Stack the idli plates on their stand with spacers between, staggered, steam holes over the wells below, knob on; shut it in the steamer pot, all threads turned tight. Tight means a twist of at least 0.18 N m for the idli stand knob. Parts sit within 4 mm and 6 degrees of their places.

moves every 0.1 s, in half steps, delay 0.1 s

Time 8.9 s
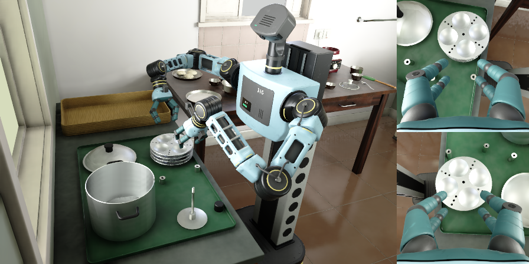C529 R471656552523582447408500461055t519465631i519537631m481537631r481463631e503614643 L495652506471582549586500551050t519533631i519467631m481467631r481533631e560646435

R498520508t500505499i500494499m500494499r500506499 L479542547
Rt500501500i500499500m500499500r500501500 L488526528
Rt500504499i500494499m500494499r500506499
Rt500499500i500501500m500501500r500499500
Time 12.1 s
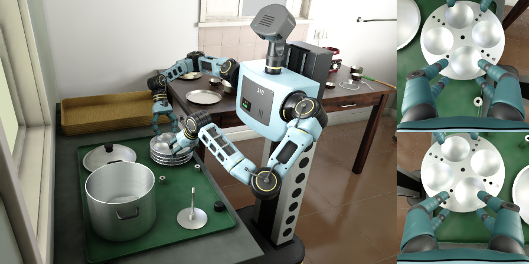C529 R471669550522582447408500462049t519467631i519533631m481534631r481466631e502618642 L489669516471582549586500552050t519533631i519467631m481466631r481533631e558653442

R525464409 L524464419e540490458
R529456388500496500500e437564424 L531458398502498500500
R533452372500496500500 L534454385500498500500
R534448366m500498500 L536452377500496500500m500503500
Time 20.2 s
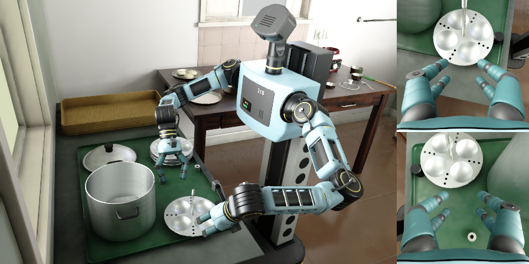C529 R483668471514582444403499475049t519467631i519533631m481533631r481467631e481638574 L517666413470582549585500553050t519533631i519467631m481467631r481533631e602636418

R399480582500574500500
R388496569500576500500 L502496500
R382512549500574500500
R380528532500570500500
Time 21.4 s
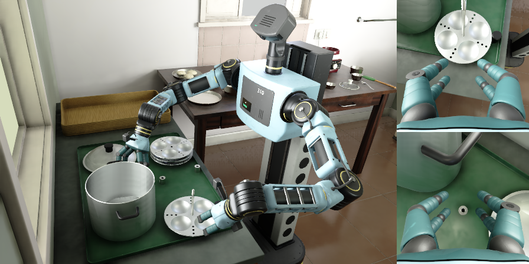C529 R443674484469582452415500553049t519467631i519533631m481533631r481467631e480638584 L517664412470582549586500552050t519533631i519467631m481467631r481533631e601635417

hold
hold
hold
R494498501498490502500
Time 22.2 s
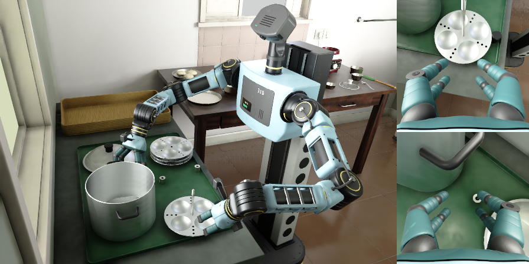C529 R440674483475581447409500542049t519467631i519533631m481533631r481467631e479637584 L517664412470582549586500552050t519533631i519467631m481467631r481533631e601635417

R447498488489436504500
R455496490489444504500
R465496492491456504500
R480498498493472503500
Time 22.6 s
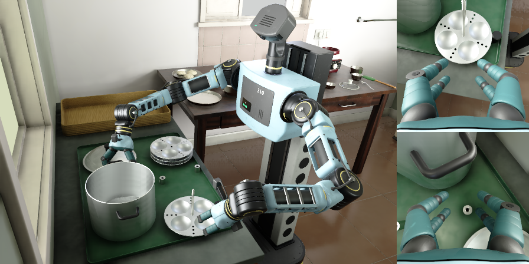C529 R432674480494578437401501510049t519467631i519533631m481533631r481467631e479635579 L517664412470582549586500552050t519533631i519467631m481467631r481533631e601635417

hold
hold
hold
R502498502
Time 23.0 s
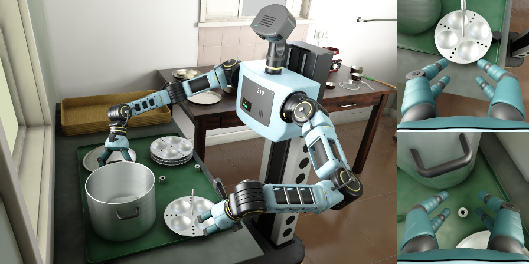C529 R431674480499576435400500501049t519467631i519533631m481533631r481467631e479634575 L517664412470582549586500552050t519533631i519467631m481467631r481533631e601635417

hold
R502500502t500506500i500494500m500494499r500506500
R502516502500498500500t500512500i500488500m500488499r500512500
R503532505t500512500i500488500m500488500r500512500
R503542505t500512500i500488500m500488500r500512500
R503542503t500502499i500497499m500497499r500503499
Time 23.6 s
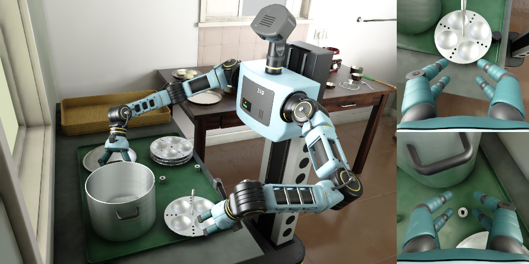C529 R431676480500576436400500501031t519477631i519524631m481524631r481476631e480635575 L517664412470582549586500552050t519533631i519467631m481467631r481533631e601635417

R502530502t500508498i500487496m500487496r500513496
Rt500502500i500497500m500497500r500503500
Rt500508498i500488496m500489496r500512496
Rt500512495i500481492m500479491r500522491
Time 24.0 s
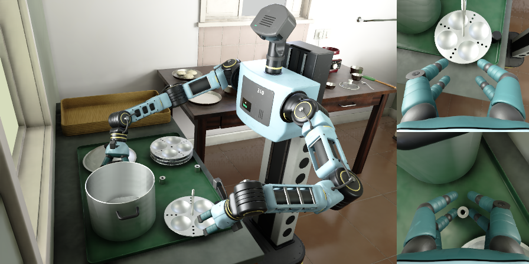C529 R431681480500576435400500500013t519485630i519514629m481517630r481483630e480637574 L517664412470582549586500552050t519533631i519467631m481467631r481533631e601635417

Rt500515493i500477488m500473487r500527487
Rt500509496i500486493m500477489r500523489
Rt500503499i500496498m500482493r500518492
Rt500496502i500505502m500492497r500508497
Rt500491503i500512504m500499500r500501500
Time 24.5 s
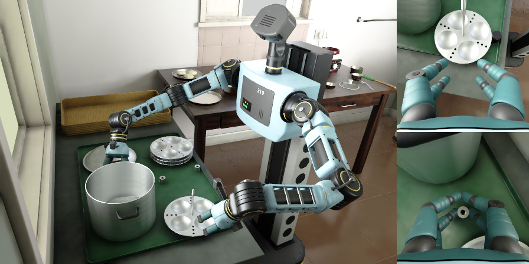C529 R431681480500577436400500500000t519492627i519504626m481516630r481485630e480637574 L517664412470582549586500552050t519533631i519467631m481467631r481533631e601635417

R502498502
R502492502t500499500i500502500m500492497r500508497
R503486503t500507497i500491496m500485494r500515494
R515474507t500513495i500482492m500478490r500522490
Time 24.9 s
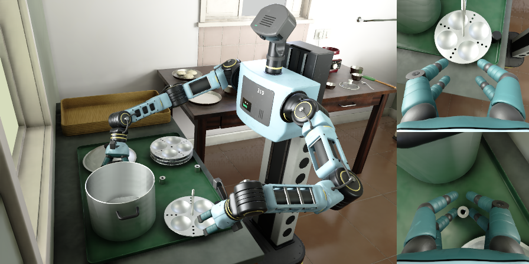C529 R431681480500577436400500500012t519485630i519513629m481517630r481484630e480637574 L517664412470582549586500552050t519533631i519467631m481467631r481533631e601635417

R530462513500498500500m500478490r500522490
R550444522t500505498i500491496m500479491r500521490
R568428528500496500500t500499501i500501501m500488496r500512495e492498562
R582414535500494500500t500492503i500511504m500498500r500502499e493496568
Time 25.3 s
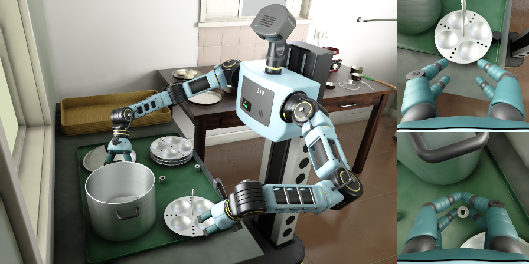C529 R434676481500577436400500500000t519492627i519504625m481516630r481485630e479637579 L517664412470582549586500552050t519533631i519467631m481467631r481533631e601635417

R592406537t500492503i500512504m500499500r500501500
R600400539500494498500t500495501i500507502m500495498r500504498
R605400536500492498500t500503499i500496499m500489496r500511496
R611406525500490498500t500510496i500485494m500481492r500519492
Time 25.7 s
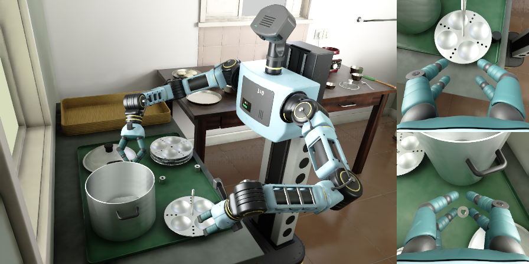C529 R447662486501577436400499498012t519485630i519514629m481517630r481483630e478635590 L517664412470582549586500552050t519533631i519467631m481467631r481533631e601635417

R619418510500490498500t500512495i500483492m500478490r500522490
R624436487500488498500t500508496i500488494m500480490r500521490
R629456466500488498500t500501500i500497499m500485494r500516494
R629474445500486500500t500494502i500508503m500495498r500506498
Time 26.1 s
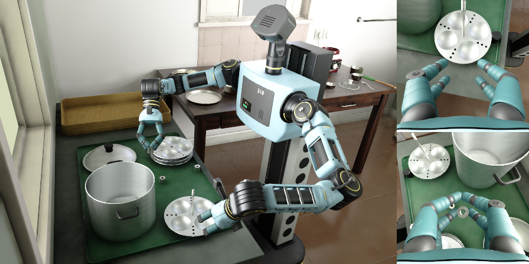C529 R465649488504577436400499494000t519492627i519504625m481515630r481485630e478632594 L517664412470582549586500552050t519533631i519467631m481467631r481533631e601635417

R628486433500486500500t500491503i500512504m500499500r500501500
R624496421500486500500t500493502r500502499
R616498413498486498500t500501500i500501500m500492497r500508497
R601498400498486498500t500509497i500488495m500484493r500516493
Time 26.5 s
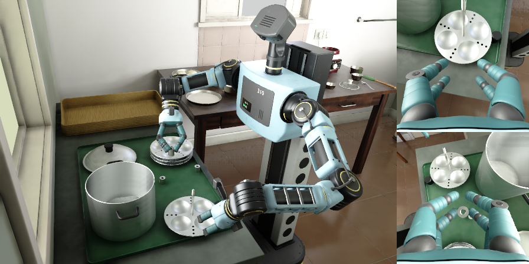C529 R484646478508577437401499487012t519485630i519513629m481517631r481483631e477632585 L517664412471582549586500552050t519533631i519467631m481467631r481533631e601635417

R583498387498488500500t500514494i500479490m500475488r500524488
R561498374498488500500i500483492m500477489r500523489
R543498366500490500500t500505498i500492497m500480491r500521491
R528498369500492500500t500498501i500502501m500488496r500512496
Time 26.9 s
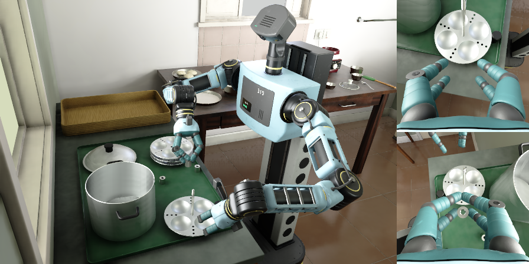C529 R497646464513577437402500480000t519492627i519504625m481515630r481485630e480630567 L517664412471582549586500552050t519533631i519467631m481467631r481533631e601635417

R518498377498494502500t500492503i500511504m500498499r500502499
R513498398498496502500t500491503i500512504m500499500r500502500
R507498424498496502500t500496502i500507503m500496499r500505499
R504498454t500504499i500495498m500488496r500512496
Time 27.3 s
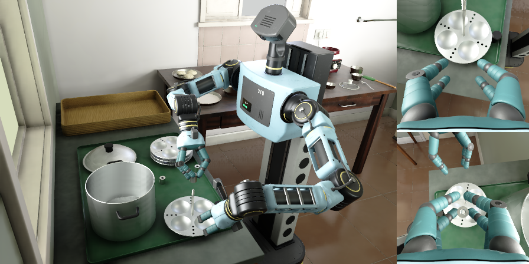C529 R502646441516577439403500475009t519486629i519511628m481517630r481483630e487625549 L517664412471582549586500552050t519533631i519467631m481467631r481533631e601635417

Rt500511495i500484493m500480491r500520491
Rt500511495i500484492m500479490r500521490
Rt500506497i500491495m500481491r500519491
Rt500499500i500499500m500487495r500514494
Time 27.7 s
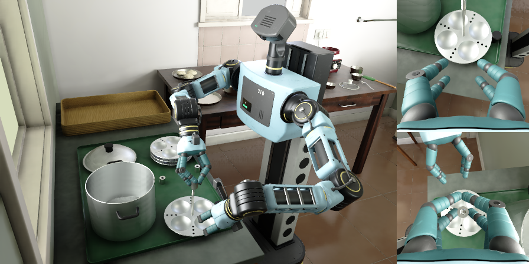C529 R503646435517577439403500474000t519492627i519504626m481516630r481485630e491623544 L517664412470582549586500552050t519533631i519467631m481467631r481533631e601635417

Rt500493503i500510504m500497499r500504499
R500500502t500492503i500512504m500499500r500501499
R498506502t500496502i500507503m500496499r500504499
R496514501t500504498i500496498m500488495r500512495
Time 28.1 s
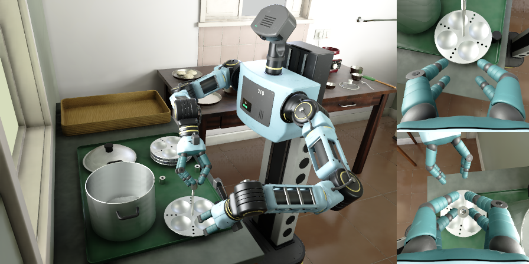C529 R503646435516577438403500474010t519486630i519512629m481517630r481483630e491623544 L517664412470582549586500552050t519533631i519467631m481467631r481533631e601635417

R498520502t500511495i500484493m500480491r500520491
R500522502t500511495i500483492m500478490r500522490
R500526502t500506498i500489495m500480491r500521491
R502534502t500501500i500497499m500484494r500516493
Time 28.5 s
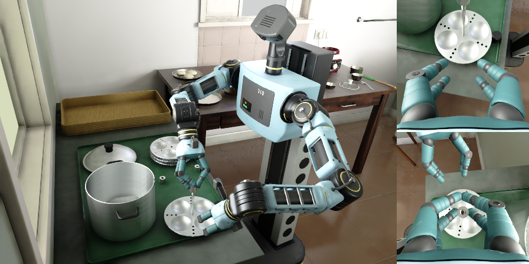C529 R502650435516577438403500474000t519492627i519504625m481516630r481485630e491625544 L517664412470582549586500552050t519533631i519467631m481467631r481533631e601635417

R502552502t500495502i500507503m500494498r500506498e507530504
R502568502t500492503i500512504m500499500r500501500e509538504
R499580504e511544507
R499586504t500500501i500501500m500492497r500509497
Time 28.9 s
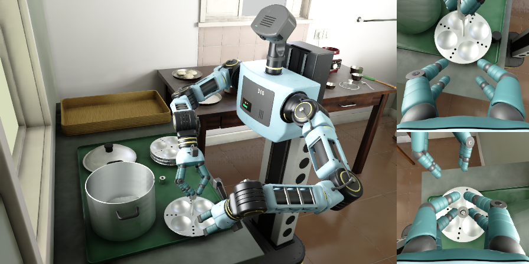C529 R502658435516577438403500474008t519486629i519511628m481517630r481483630e492628544 L517664412470582549586500552050t519533631i519467631m481467631r481533631e601635417

R502582502t500509497i500488495m500484493r500517493
R502572502t500513494i500481491m500478490r500523489
R502554502t500509496i500486494m500480491r500521490
R501538504t500503499i500494498m500482493r500519492
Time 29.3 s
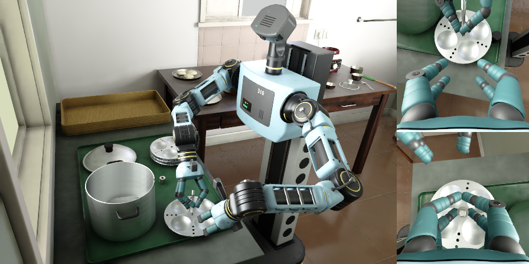C529 R502670435516577438403500474000t519493627i519504625m481515630r481484630e493635545 L517664412470582549586500552050t519533631i519467631m481467631r481533631e601635417

Rt500496502i500504502m500491497r500510497
Rt500491503i500512504m500499500r500502500
hold
Rt500499500i500503501m500493498r500508497
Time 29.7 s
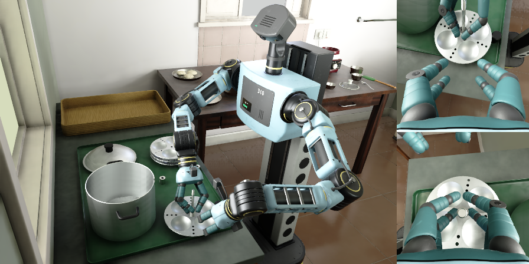C529 R502674435516577438403500474007t519487629i519510628m481517630r481484631e494637546 L517664412470582549586500552050t519533631i519467631m481467631r481533631e601635417

R500500502t500507497i500492496m500486494r500514494
Rt500512495i500483492m500479491r500521490
Ri500485493
Rt500505498i500491496r500520491
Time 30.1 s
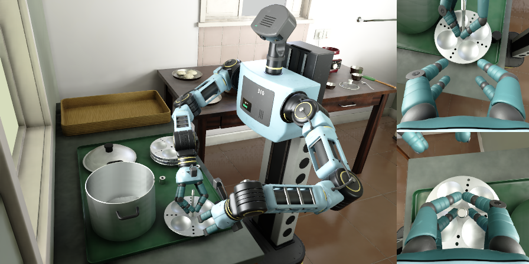C529 R502674435516577438403500474000t519492627i519505625m481515630r481485630e494637546 L517664412470582549586500552050t519533631i519467631m481467631r481533631e601635417

Rt500497501i500501500m500489495r500512495
Rt500484504i500517505m500505500r500495500
Rt500478504i500528506m500516501r500484501
Rt500479503i500526505m500518501r500482501
hold
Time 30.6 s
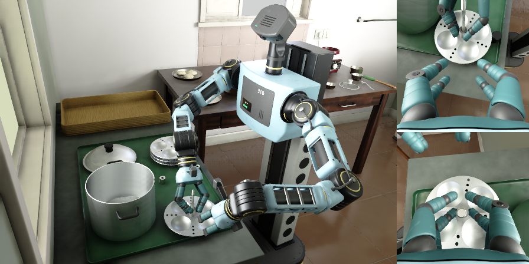C529 R502674435516577438403500474012t519483629i519511628m481517630r481482630e494637546 L517664412470582549586500552050t519533631i519467631m481467631r481533631e601635417

Rm500507500r500493500
Rr500498500
hold
hold
R502498502
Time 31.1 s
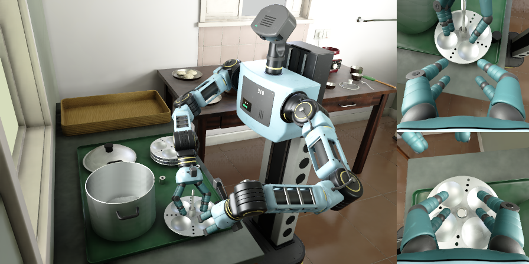C529 R502674435516577438403500474049t519467631i519533631m481533631r481467631e494637546 L517664412470582549586500552050t519533631i519467631m481467631r481533631e601635417

R502494502
R501490506 L503498507
R497486522 L505498522
R490484543 L509498543
R481480574500498500500 L514498575
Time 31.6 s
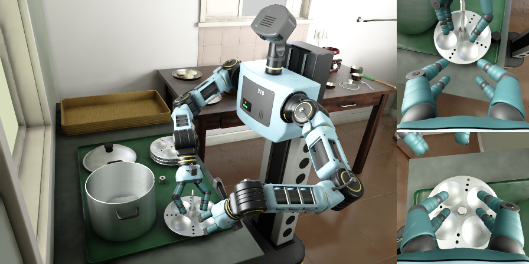C529 R502673436516577438403500474049t519467631i519533631m481533631r481467631e493636546 L517664413470582549586500552050t519533631i519467631m481467631r481533631e602635417

R473478601502496500500 L518498602
R468474622502494500500 L521498626
R465472636502494500500 L517498641
R463474643504494501500e460508624 L509498650502502500500
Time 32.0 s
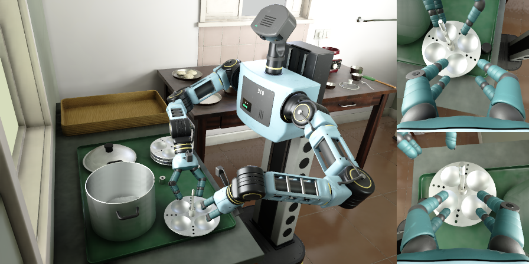C529 R498669451517577439404499473050t519467631i519533631m481533631r481467631e486638558 L520664428470582548585500552050t519533631i519467631m481467631r481533631e609633418

R463476645504494501500 L499498651
R461482647504494501500 L486498651
R461486647504494501500 L477498649
R460492649504494499500 L468496649
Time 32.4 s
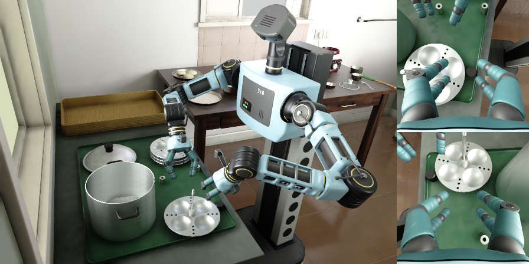C529 R492666473518578440404499470050t519467631i519533631m481533631r481467631e480639578 L519664451471582549586500552050t519533631i519467631m481467631r481533631e611633418

R462494649504494499500 L464496650
R462496649504494499500 L460496649
R462498649504494501500 L459496647
R462498649504494501500 L453496643
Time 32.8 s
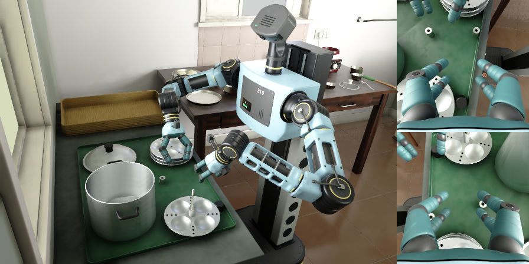C529 R486665496519579442405499468050t519467631i519533631m481533631r481467631e480637600 L514664474471582549586500551050t519533631i519467631m481467631r481533631e599642421

R461498647504494501500 L446498640
R461498647504494501500 L435498635e371544563
R461500647504494501500 L426500629
R463500647504494501500 L422500618
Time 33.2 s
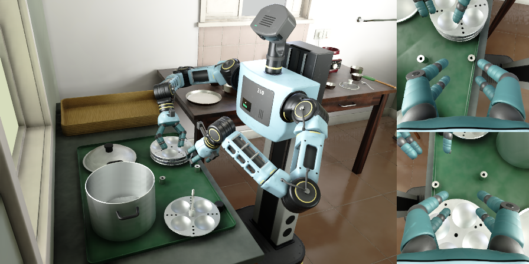C529 R479665519520580443406499465050t519467631i519533631m481533631r481467631e487632621 L505664495471582549586499551050t519533631i519467631m481467631r481533631e580650428

R463500647504494499500 L423500606
R464500640504494499500 L434498585
R467498628504494501500 L449498564
R472498606 L469500538
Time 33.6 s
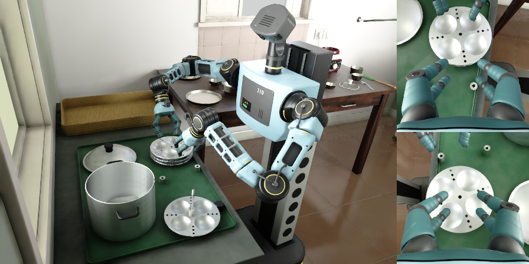C529 R473665541522581445407500463050t519467631i519533631m481533631r481467631e497622637 L493664512471582549586499551050t519533631i519467631m481467631r481533631e562653439

R480498581 L486500517
R489498551502498500500
hold
hold
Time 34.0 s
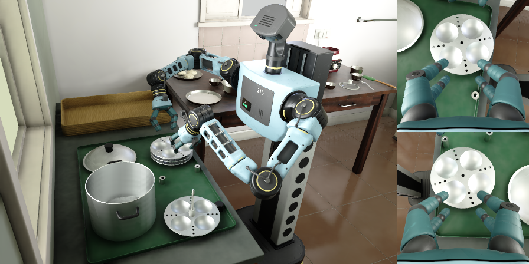C529 R470665553522581446408499461050t519467631i519533631m481533631r481467631e504614644 L490664515471582549586500551050t519533631i519467631m481467631r481533631e558652442

hold
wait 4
R503498497 L503500497
hold
R503500495
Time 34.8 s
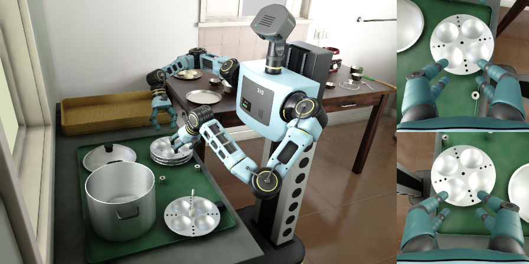C529 R470665554522581446408500461050t519467631i519533631m481533631r481467631e504613644 L490664515471582549586500551050t519533631i519467631m481467631r481533631e558652442

L503498497
hold
hold
R504498501
hold
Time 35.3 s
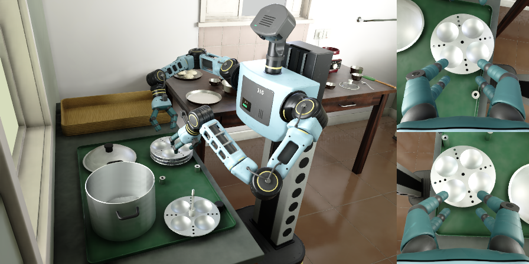C529 R470665554522581446408500461050t519467631i519533631m481533631r481467631e504614644 L490664515471582549586500551050t519533631i519467631m481467631r481533631e558652442

R502506500 L502508500
R502518498502500500500 L500522502
R503532497 L499538504
R503542495 L497548503e517522508
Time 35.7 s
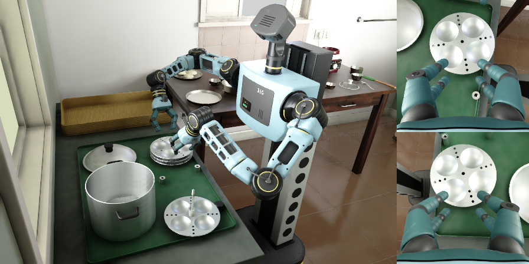C529 R470667554522582447408500461050t519467631i519533631m481533631r481467631e504614644 L490666515471582549586500551050t519533631i519467631m481467631r481533631e558652442

R503542495 L499548504
R503538497 L502544502
R505528495 L501532504
R506518491 L499520506
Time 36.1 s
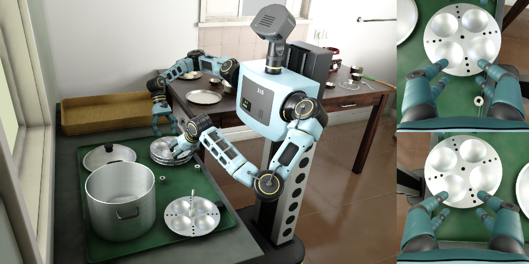C529 R470673553523582447408500461050t519467631i519533631m481533631r481467631e503616643 L490673515471582549586500551050t519533631i519467631m481467631r481533631e561655443

R507508489 L496510509
R507502487 L495504511
R507496489 L495496511
R506488491 L498488508
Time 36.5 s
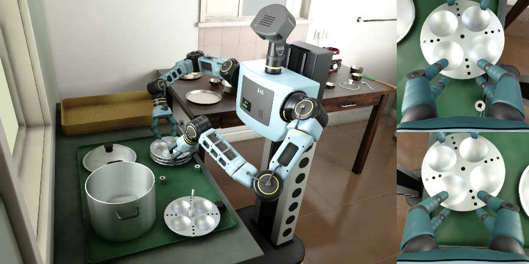C529 R471675552522582447408500461050t519467631i519533631m481533631r481467631e502617642 L489675517471582549586500551050t519533631i519467631m481467631r481533631e561656444

R507482489m500499501 L500482500
R508478483 L504478493
R512474466500498500500 L510476476502498502500
R517470444500496500500 L514470454m500502500
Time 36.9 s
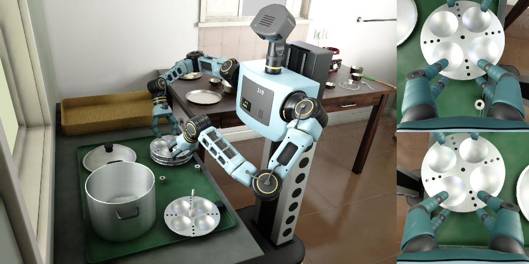C529 R471673551522582448408500461050t519467631i519533631m481534631r481467631e502617642 L489673516471582549586500552050t519533631i519467631m481466631r481533631e560655444

R523462417 L522462429502498500500m500502499
R528454394498494500500m500498500r500501500 L528454404502496500500
R530448376498494500500e431552415 L533448389e554478442
R532444366498492500500 L536444379500496500500e560474442
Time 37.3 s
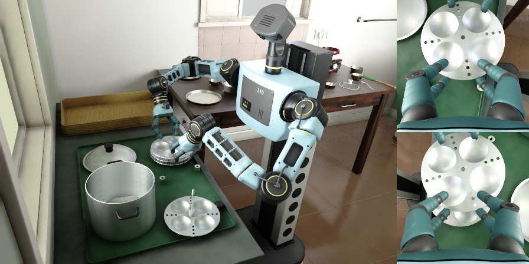C529 R473667539523582448408500460050t519467631i519533631m481534631r481467631e497623637 L492667505469582548584500554050t519533631i519467631m481467631r481534631e564653438

R535442362 L536444375500496500500e564472445
R536440360498494500500m500498500 L537442373500496500500
R536440360498494500500 L539442373500496500500r500499500
R536440360498492500500m500497500 L539442373500496500500m500502501
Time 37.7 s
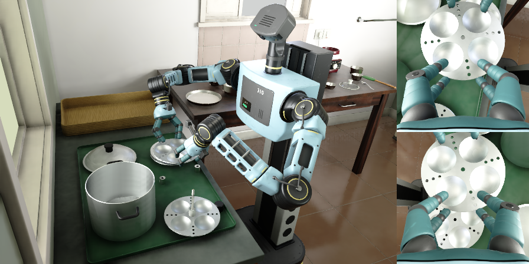C529 R477660521525582449410501457050t519467631i519533631m481534631r481467631e486629621 L496660488468582548583500556050t519533631i519467631m481467630r481534631e574649429

R536444358 L539446371500494500500
R536450358498494502500 L538450369
R538460357498494502500 L540460370502494500500
R537472355498492502500r500502500 L540472368
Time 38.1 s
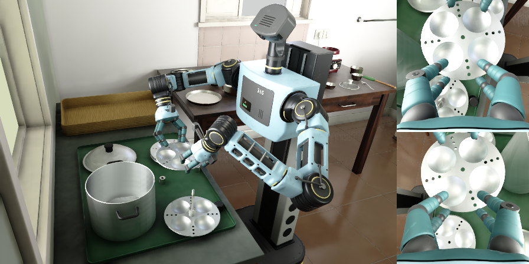C529 R482651497527583450411501454050t519467631i519533631m481533631r481466631e478630599 L503651465467582546581500559050t519533631i519467631m481467631r481533631e585642422

R539482353 L541482366500494502500
R538490351498494502500 L539490363r500498500
R538494357498494502500 L538494369500494500500e549478491
R535496364498494502500 L536498377500496500500
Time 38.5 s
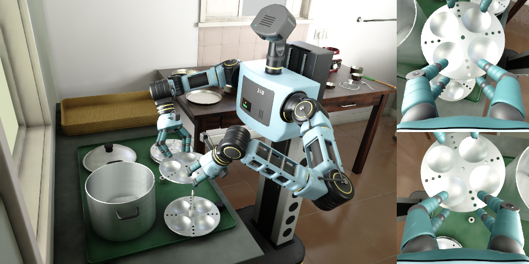C529 R486648478528583451413501451050t519467631i519533631m481533631r481466631e477627577 L508648446465582545579500561050t519533631i519467631m481467631r481533631e596636418

R533500382496494499500 L532502394500496500500
R525504405 L525506417m500503500
R521514435m500497500 L517512444
R515522462498498502500 L511522472
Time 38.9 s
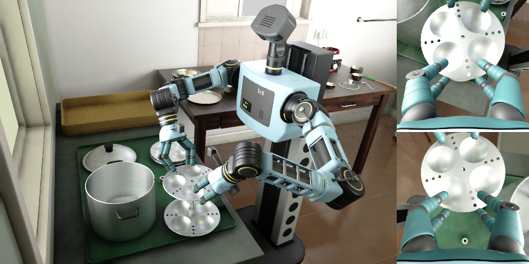C529 R491649457530583452414501449050t519467631i519533631m481533631r481466631e482624559 L513649426464582545577500563050t519533631i519467631m481467631r481533631e602633417

R510524482 L504524491
Rr500503500
L501508504500500500500
hold
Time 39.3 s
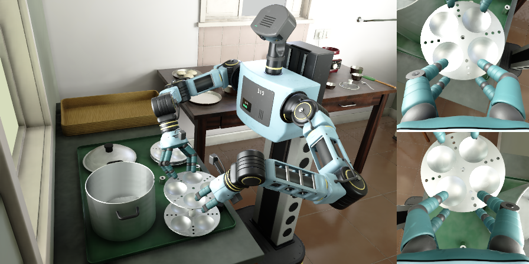C529 R492652454529583452414500448050t519467631i519533631m481533631r481467631e484624555 L514652423464582544577500563050t519533631i519467631m481467631r481533631e604633417

hold
hold
R502502500 L498502510m500503500
R502508502 L495508511
R501512504 L495514511
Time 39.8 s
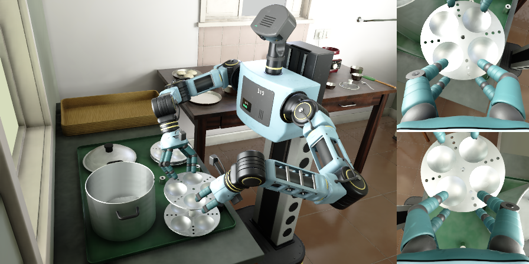C529 R492652454529583452414500448050t519467631i519533631m481533631r481467631e484625555 L514653423464582544577500564050t519533631i519467631m481467631r481533631e604633417

R503518503 L496518509
R504528501 L498528508
R504540499 L500540508
R504558499 L500558508
